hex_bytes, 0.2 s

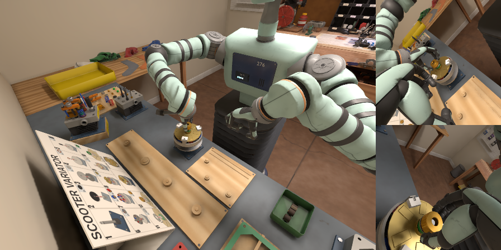R -17 446 511, 0 100 0, 24 0 97, 38, tips 13 14 105, 21 64 105, 5 64 105. L 143 361 370, 0 100 0, 72 0 -70, 28, tips 13 -11 91, 13 -68 92, 5 -37 62. Base. Camera 580, -2 66 75, 100 4 0

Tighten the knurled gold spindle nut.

8058028067FB7FE2BE881800800800800800800800800800800800800800800800A67800800800800800800800800800800800800
